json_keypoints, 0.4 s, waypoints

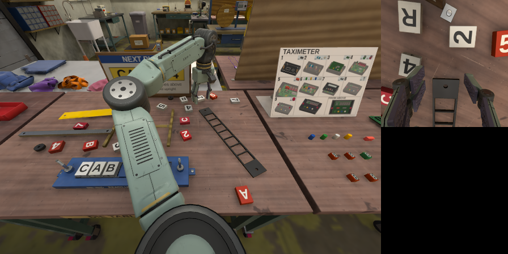R 809 -58 59, 0 0 -100, 44 -90 0, 64. Base. Head 0 45. Camera 238 -2 421, 71 0 -71, 0 -100 0
{"arm": {"points": [809.0, -57.9, 179.2, 790.1, -20.3, 59.3, 827.3, -95.2, 59.1]}, "base": [0.0, 0.0, 0.000], "head": [-0.002, 0.784]}

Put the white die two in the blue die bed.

{"arm": {"points": [808.2, -56.5, 180.1, 789.5, -19.1, 60.1, 826.7, -94.1, 60.1]}, "base": [5.4, -6.2, 0.000]}
